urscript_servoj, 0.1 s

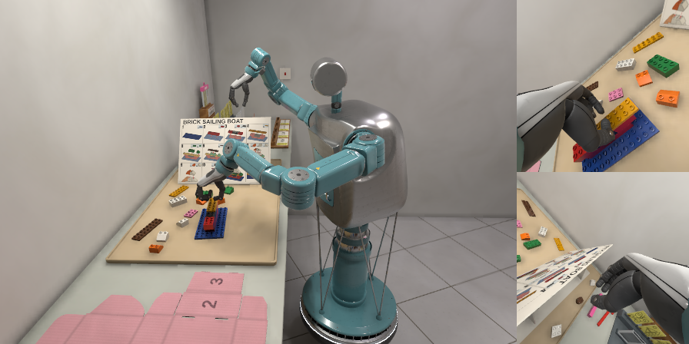R joints 131 70 -66 114 91 -110 49, 426 -349 324, -1 0 -100, 99 -14 -1, 16, tips 15 31 124, 21 63 125, 4 62 125. L joints 95 31 -78 98 54 -78 58, 606 101 74, 0 -1 -100, -99 16 0, 6, tips 18 -32 106, 18 -61 108, 6 -45 72. Torso joints 217. Base. Camera 591 1127 617, -14 -91 -40, -98 18 -5
servoj([2.2906, 1.2149, -1.1451, 1.9829, 1.5918, -1.9264, 0.8630]) # right
rq_move(211) # right
set_thumb([0.015, 0.031, 0.124]) # right
set_index([0.021, 0.063, 0.125]) # right
set_middle([0.004, 0.062, 0.125]) # right
servoj([1.6592, 0.5442, -1.3597, 1.7104, 0.9498, -1.3675, 1.0058]) # left
rq_move(240) # left
set_thumb([0.018, -0.032, 0.106]) # left
set_index([0.018, -0.061, 0.108]) # left
set_middle([0.006, -0.045, 0.072]) # left
set_torso([0.217])
set_base([0.000, 0.000, 0.0000])

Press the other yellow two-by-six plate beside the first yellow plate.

servoj([2.2897, 1.2161, -1.1453, 1.9843, 1.5917, -1.9255, 0.8632]) # right
set_middle([0.004, 0.063, 0.125]) # right
servoj([1.6622, 0.5429, -1.3581, 1.7077, 0.9540, -1.3714, 1.0025]) # left
rq_move(235) # left
set_thumb([0.017, -0.031, 0.107]) # left
set_index([0.018, -0.062, 0.108]) # left
set_middle([0.006, -0.044, 0.073]) # left
set_base([0.000, 0.000, -0.0004])
